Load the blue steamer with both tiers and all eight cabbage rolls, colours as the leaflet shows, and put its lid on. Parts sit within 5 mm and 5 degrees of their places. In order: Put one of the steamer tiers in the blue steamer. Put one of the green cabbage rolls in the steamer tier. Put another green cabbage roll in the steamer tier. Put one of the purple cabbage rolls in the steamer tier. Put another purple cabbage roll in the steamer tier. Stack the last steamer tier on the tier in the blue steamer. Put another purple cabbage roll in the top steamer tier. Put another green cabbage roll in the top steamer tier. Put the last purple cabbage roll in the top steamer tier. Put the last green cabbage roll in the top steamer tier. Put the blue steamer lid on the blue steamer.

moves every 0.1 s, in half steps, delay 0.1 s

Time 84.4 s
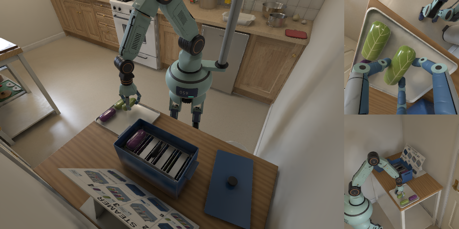C546 R443666430494600498586504449050t500466646i528516646m472517646e490536463

R536436427475500514500t500506499i497496499m501496500
R536438427473500513500
R534440427475500512500
R534438425478500508500
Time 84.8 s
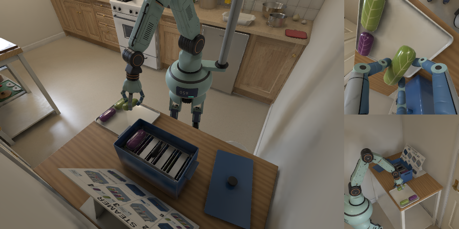C546 R449652414483597481585505448050t500467646i528516646m472516646e503528467

R534438425481500505500
R534440423486500501500
R534442423491500496500
R535446421493500495500
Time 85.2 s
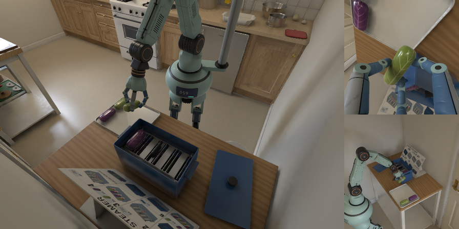C546 R457639398478592469585502448049t500467646i528516646m472516646e511525470

R536456415497500493500
R539468410504500491500
R540484406512500488500i496498499m504498499
R540496406521500488500
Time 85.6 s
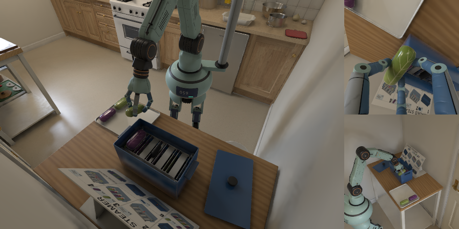C546 R465629379483593468585497447049t500467646i528516646m472516646e512527465

R540506406527500487500
R537510407529502485500
R531512418528502489500
R527510432524500492500
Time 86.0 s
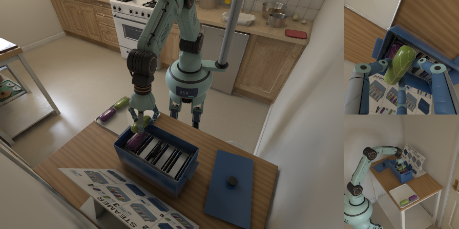C546 R473629360492599486584499446047t500467646i526516646m473517646e508541445

R521508453518500493500t500504499i499497499m501496499
R514508470511500496500
R505504485504500499500
hold
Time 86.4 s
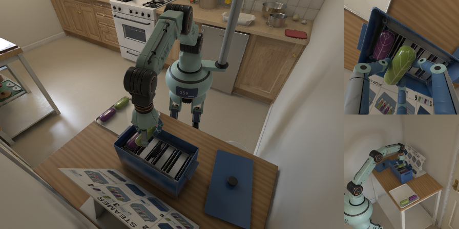C546 R478632349497600501584503446047t500467647i526516646m473516646e507557430

Ri498498500m502498499
hold
R500502500
R502518498
